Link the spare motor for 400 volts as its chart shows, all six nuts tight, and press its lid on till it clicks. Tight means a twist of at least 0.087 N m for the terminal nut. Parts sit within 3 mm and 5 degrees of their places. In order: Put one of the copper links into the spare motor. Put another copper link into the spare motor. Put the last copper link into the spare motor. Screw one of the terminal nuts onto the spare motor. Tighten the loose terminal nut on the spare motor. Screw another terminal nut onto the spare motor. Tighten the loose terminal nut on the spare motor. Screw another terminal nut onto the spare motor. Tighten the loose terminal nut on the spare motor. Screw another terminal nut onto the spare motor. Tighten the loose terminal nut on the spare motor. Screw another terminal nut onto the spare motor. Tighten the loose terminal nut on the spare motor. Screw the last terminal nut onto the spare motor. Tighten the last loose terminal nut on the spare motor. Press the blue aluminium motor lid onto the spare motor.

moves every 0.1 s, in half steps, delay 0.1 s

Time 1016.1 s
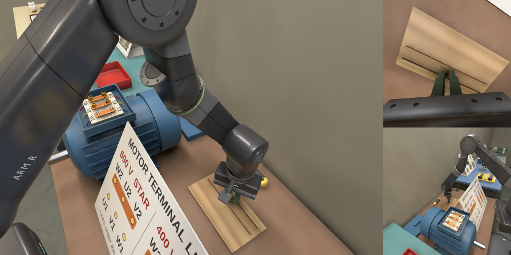C545 R530650330500600500409500542009e484512314

R499480498
R497488500
hold
hold
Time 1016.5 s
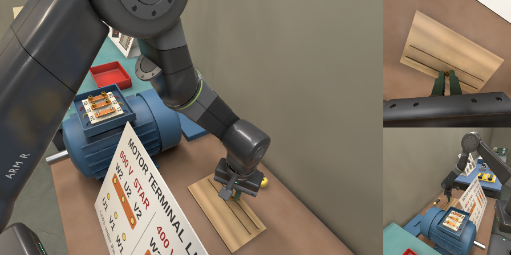C545 R530647330500600500409500542009e483510313

hold
R492478503500496500500
R481454508500490500500
R461426518499470498500
R443410524500448500500
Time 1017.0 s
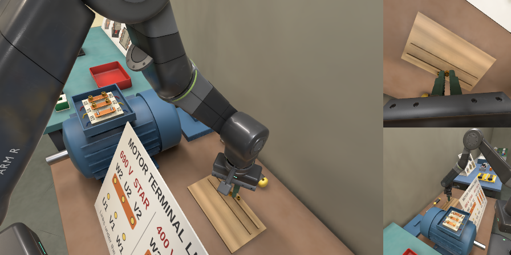C545 R526639332500600500405500532009e477503312

R432402530500432500500
R429404530498422501500
R428408531498416501500
R429414530500412500500
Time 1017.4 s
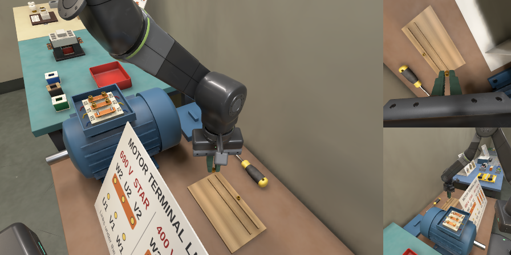C545 R511618338500600500403500477009e460488308

R431420529500412500500
R431424526500412500500
R430428524498412501500
R432432523498412501500
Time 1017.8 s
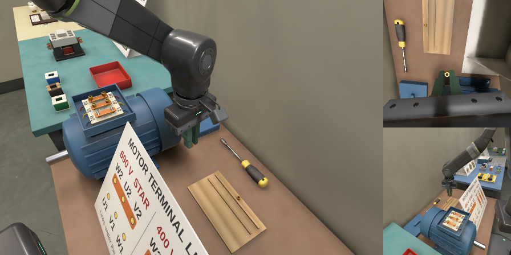C545 R496601344501600500438500422009e445478301

R430434524501412502500
R429438526501412502500
R424440524500412500500
R423444522500412500500
